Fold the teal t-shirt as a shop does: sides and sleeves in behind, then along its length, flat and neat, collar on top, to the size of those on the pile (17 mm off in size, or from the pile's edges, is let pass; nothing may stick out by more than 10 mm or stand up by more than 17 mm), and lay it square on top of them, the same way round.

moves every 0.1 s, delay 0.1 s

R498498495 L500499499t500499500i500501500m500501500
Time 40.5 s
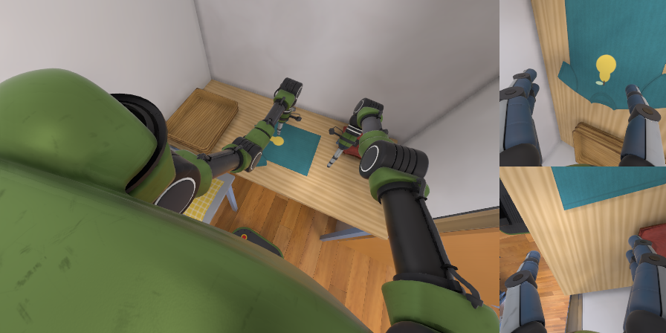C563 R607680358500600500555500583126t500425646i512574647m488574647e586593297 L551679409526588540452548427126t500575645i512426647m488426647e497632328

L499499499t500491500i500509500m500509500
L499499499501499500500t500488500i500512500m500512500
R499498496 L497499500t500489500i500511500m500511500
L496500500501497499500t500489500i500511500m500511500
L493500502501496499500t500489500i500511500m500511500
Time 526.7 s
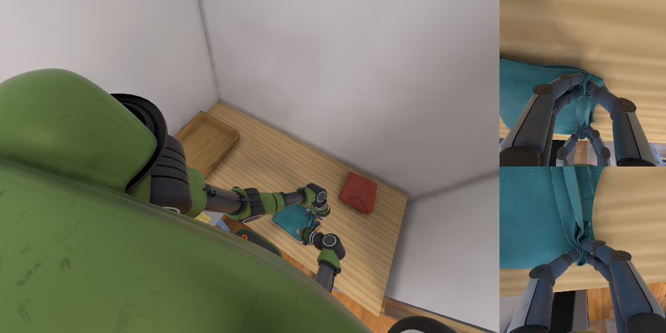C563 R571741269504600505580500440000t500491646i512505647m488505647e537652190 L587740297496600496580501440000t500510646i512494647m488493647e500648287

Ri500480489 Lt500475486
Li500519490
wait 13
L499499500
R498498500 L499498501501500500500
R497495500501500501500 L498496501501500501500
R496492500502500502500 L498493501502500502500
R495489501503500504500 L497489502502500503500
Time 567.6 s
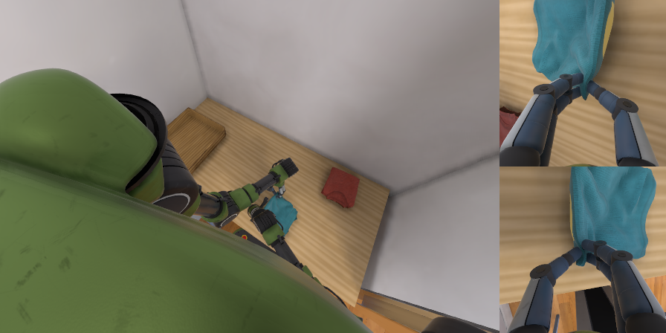C563 R520728297531594516580483443001t500490646i512507648m488510648e560656205 L541728323518590460425539554000t500512646i512494647m488495647e476656286

R509479491497503496500 L509479492494503491500
R510479491497503496500 L510480491493503491500
R511480490496503496500 L510481490493503492500
R511480490496503496500 L511481490493503492500
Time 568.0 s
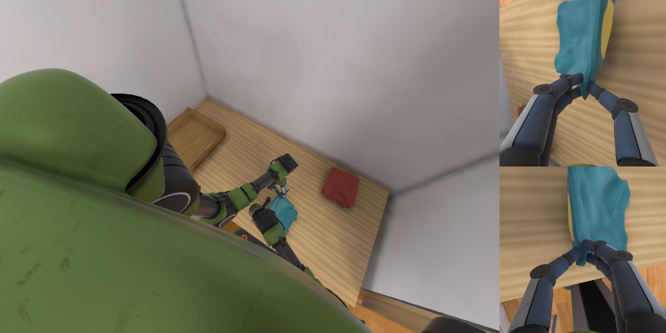C563 R523722294536593512577478441001t500490646i512507648m488510648e561656204 L544721320525585453431549553000t500512646i512494647m488495647e475656285

R511481489497502496500 L511481490494502492500
R511481489497502496500 L511481490494502492500
R512482489497502495500 L512482489494502492500
R512483489497502495500 L513482489494502492500
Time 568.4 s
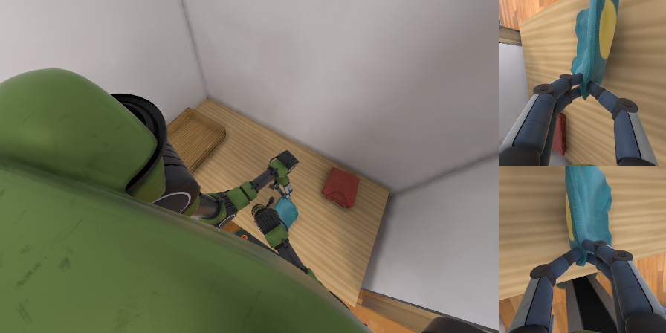C563 R527714290541591507574471439001t500491646i512507648m488510648e562656202 L549714316531578445438561550000t500512646i512494647m488495647e474656285

R513484488496501495500 L514484488494501493500
R514485487496501495500 L514485487495501494500
R515485487496501495500 L514486487495500494500
R514486487496500495500 L514486487496500495500
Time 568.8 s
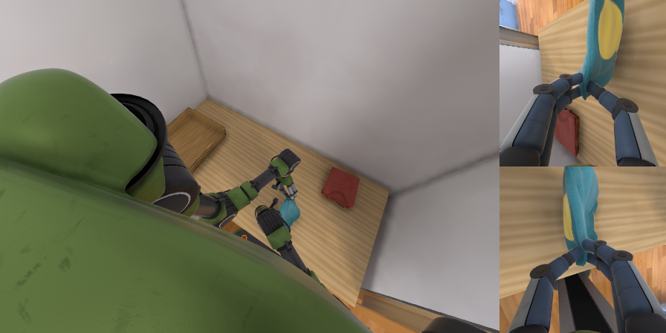C563 R532709286545589503572465440001t500491646i512507648m488510648e563656200 L553709313536572441443567547000t500512646i512494647m488495647e475656285

R513488488496500495500 L513487488496500495500
R511489489496500495500 L512489489497500496500
R509492491 L509492492497500497500
R506493494498500497500 L507494494498500497500
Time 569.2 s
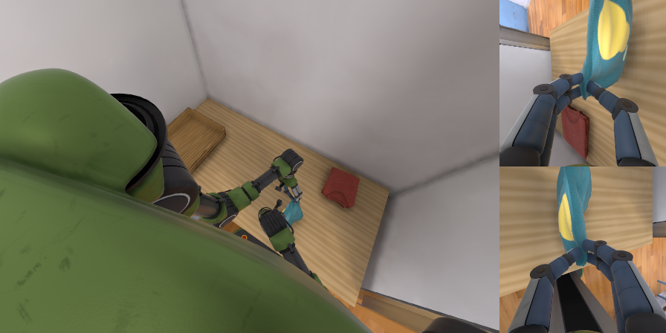C563 R537705283550587499570459442001t500491646i512507648m488510648e563655198 L558705309540567438447572544000t500512646i512494647m488495647e475656285

R504496496 L504496496
R502498497 L502497497
hold
hold
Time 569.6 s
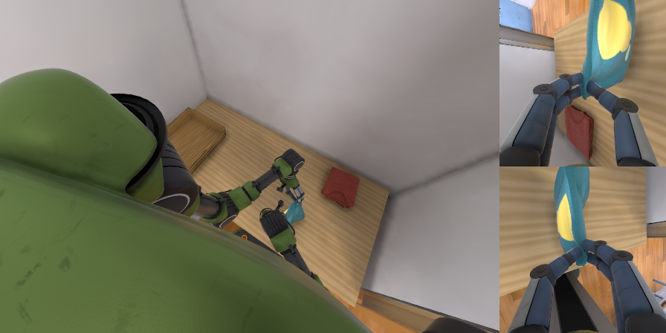C563 R538704281552586498569457442001t500491646i512507648m488510648e564655198 L560704307541566437448574543000t500512646i512494647m488495647e475656285

R499499499
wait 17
B501495500
B502484500
B503470500
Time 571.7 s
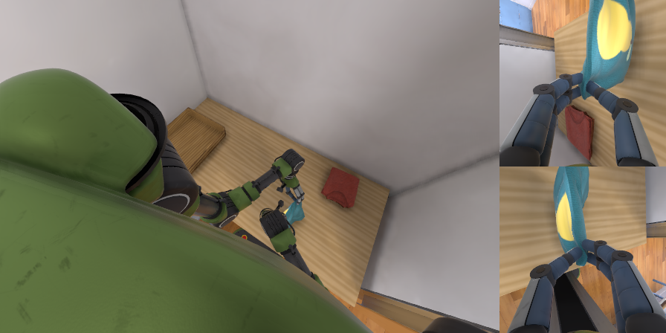C563 R538704281552585498569456442001t500491646i512507648m488510648e564655197 L560704307541565437449574543000t500512646i512494647m488495647e476656285

B504457500
B505449500
B506446500
B505449500
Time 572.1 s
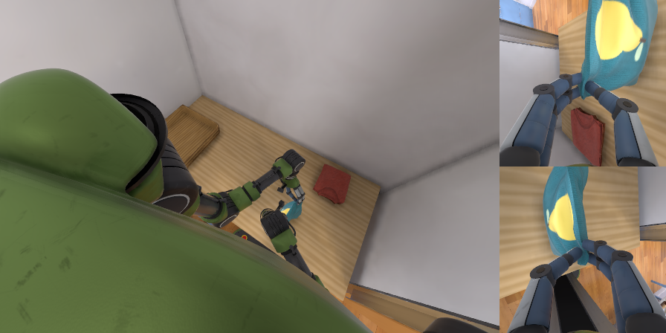C563 R539704281552586498569457442001t500491646i512507648m488510648e567655195 L561704307541566437448574543000t500512646i512494647m488495648e479656284

B504458501
B503471501
B502487500
L494499502499500499500
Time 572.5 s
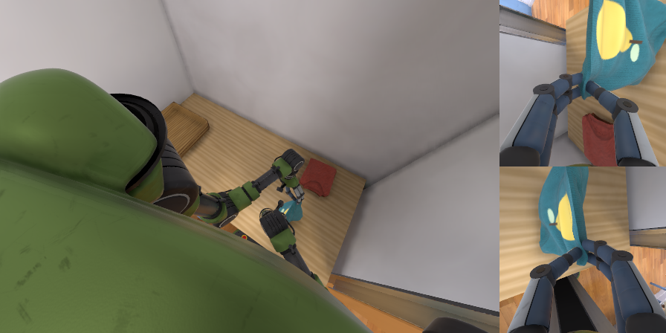C563 R536704282551586498569457442001t500491646i512507648m488510648e561655199 L558704308541566437448574544000t500512646i512494647m488495647e472656287

hold
hold
hold
hold
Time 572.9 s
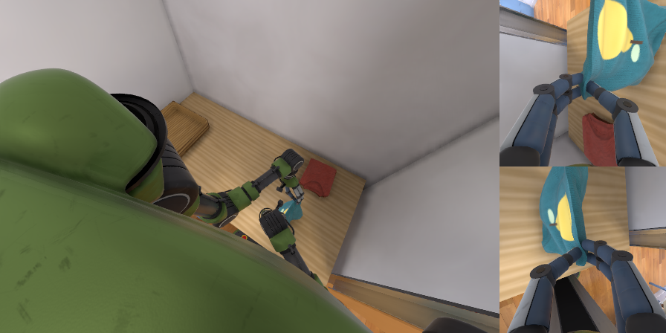C563 R539704281552585497569456442001t500491646i512507648m488510648e565655197 L560704307541565436449575543000t500512646i512494647m488495647e477656284

hold
hold
hold
hold
